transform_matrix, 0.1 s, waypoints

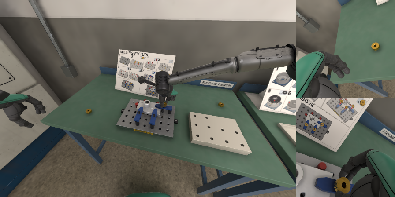R 525 -101 91, 0 0 -100, 86 -52 0, 24, tips 15 27 124, 24 64 125, 7 66 125, -10 43 56, -22 41 51. L 377 421 171, 1 0 -100, -98 -18 0, 50, tips 15 -15 125, 23 -79 126, 6 -79 125, -10 -40 66, -21 -39 60. Base. Head -2 35. Camera 130 -1 473, 75 -2 -66, -3 -100 0
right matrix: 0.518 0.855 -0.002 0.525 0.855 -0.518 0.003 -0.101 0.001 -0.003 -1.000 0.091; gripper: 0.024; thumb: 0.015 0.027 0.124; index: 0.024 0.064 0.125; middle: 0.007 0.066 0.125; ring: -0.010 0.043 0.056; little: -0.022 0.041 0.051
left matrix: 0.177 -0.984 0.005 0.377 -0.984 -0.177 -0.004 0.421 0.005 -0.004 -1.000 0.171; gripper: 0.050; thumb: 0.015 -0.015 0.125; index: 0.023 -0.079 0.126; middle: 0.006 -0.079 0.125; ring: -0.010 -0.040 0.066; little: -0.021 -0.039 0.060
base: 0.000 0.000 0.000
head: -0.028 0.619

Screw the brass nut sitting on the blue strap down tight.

right matrix: 0.944 0.331 -0.004 0.525 0.331 -0.944 -0.002 -0.103 -0.004 0.000 -1.000 0.089; gripper: 0.010; thumb: 0.017 0.052 0.115; index: 0.022 0.053 0.122; middle: 0.006 0.053 0.120; ring: -0.010 0.042 0.056; little: -0.021 0.041 0.051
left matrix: 0.179 -0.984 0.000 0.378 -0.984 -0.179 -0.002 0.421 0.002 0.000 -1.000 0.170; gripper: 0.049; thumb: 0.015 -0.014 0.125; middle: 0.006 -0.080 0.126; ring: -0.010 -0.039 0.065
base: 0.000 0.000 0.001
head: -0.019 0.619
